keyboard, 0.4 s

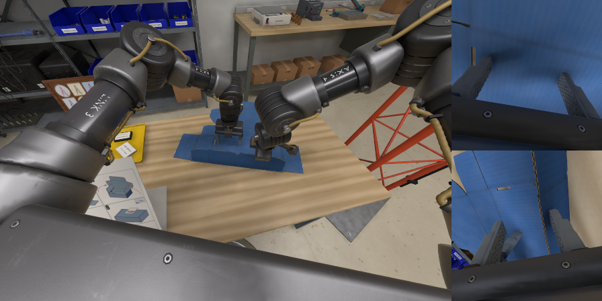R 133 472 356, 6 91 42, -14 42 -90, 60. L 15 545 457, 0 100 1, 99 0 -14, 90. Base. Head 10 54. Camera 560, 0 80 60, 100 0 0

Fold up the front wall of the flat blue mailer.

R> d5 f27 w31 x1
